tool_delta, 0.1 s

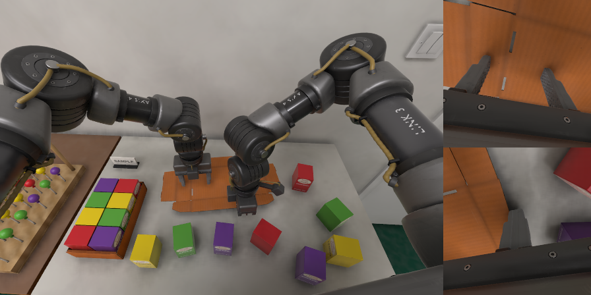R 60 563 271, 0 100 0, 9 0 -100, 0. L -88 571 374, 0 100 1, 100 0 10, 75. Base. Head -10 47. Camera 585, 0 73 68, 100 0 0

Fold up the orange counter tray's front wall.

R500489485501500500501 L500499512500499501501 B500500500
